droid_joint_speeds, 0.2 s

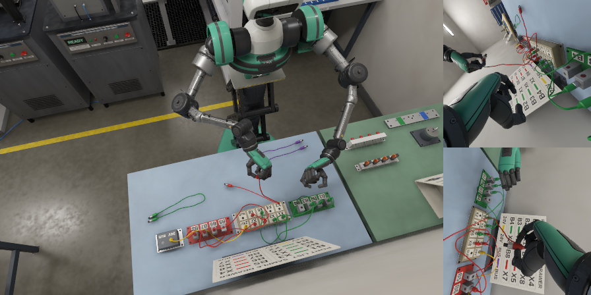R joints 49 44 -40 104 42 -65 -27, 595 -197 1128, 53 -35 -77, 55 83 0, 2, tips 14 34 107, 20 57 108, 6 45 62, -10 43 56, -22 42 51. L joints 67 34 -90 69 18 19 -30, 669 47 1041, 95 -26 -17, 27 96 1, 15, tips 17 -26 106, 17 -68 108, 6 -43 74, -10 -40 66, -21 -39 59. Torso joints 382. Base. Camera 890 -386 2021, -46 9 -88, 24 97 -3

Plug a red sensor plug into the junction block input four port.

[-0.07, -0.51, -0.35, -0.60, -0.70, 0.53, -0.02, 1.00, 0.004, 0.005, -0.002, 0.002, -0.008, -0.007, 0.000, 0.000, 0.000, 0.000, 0.000, 0.000, 0.000, 0.000, 0.000, 0.01, 0.00, 0.00, 0.00, 0.00, 0.00, 0.01, 0.85, 0.000, 0.000, 0.000, 0.000, 0.000, 0.000, 0.000, 0.000, 0.000, 0.000, 0.000, 0.000, 0.000, 0.000, 0.000, 0.000, 0.000, 0.000, 0.00]
